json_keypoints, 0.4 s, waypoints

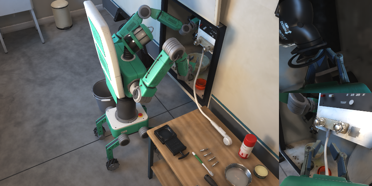R 518 -113 895, 79 62 0, 62 -79 0, 26. L 770 153 1038, 97 11 21, -21 -3 98, 6. Base. Camera -451 -1395 2037, 27 67 -69, 92 -39 -1
{"right": {"points": [423.5, -187.5, 895.2, 503.5, -95.1, 894.9, 532.1, -131.5, 894.9]}, "left": {"points": [652.9, 139.9, 1012.7, 766.9, 152.9, 1050.2, 772.1, 153.7, 1025.2]}, "base": [0.0, 0.0, 0.000]}

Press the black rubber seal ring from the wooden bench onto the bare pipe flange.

{"right": {"points": [423.6, -187.5, 894.9, 503.5, -95.0, 894.9, 532.2, -131.4, 894.8]}, "left": {"points": [667.7, 140.8, 1012.8, 782.3, 153.7, 1047.7, 786.4, 154.3, 1028.1]}, "base": [-0.1, 0.1, 0.000]}
